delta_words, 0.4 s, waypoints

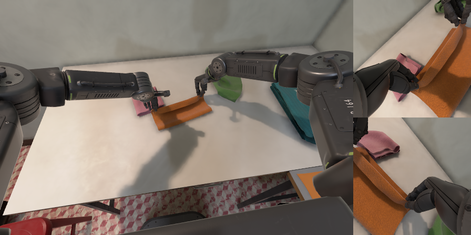R 108 545 523, 2 98 -20, -54 18 82, 0, tips 13 31 105, 19 43 106, 7 44 105, -11 38 102, -23 40 92. L -91 542 436, 10 98 -18, 9 -18 -98, 0, tips 14 -34 105, 19 -46 107, 3 -44 104, -10 -39 102, -23 -41 92. Base. Head -9 54. Camera 1395, 0 81 58, 100 0 0

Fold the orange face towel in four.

R left 6 down 22 away 13 tipright 1 close 1t503534482i496481490m498490495r500500500l500500500 L left 7 down 22 away 14 tipnear 2t503468482i496521490m500505497r500501500l500500500 B500500500
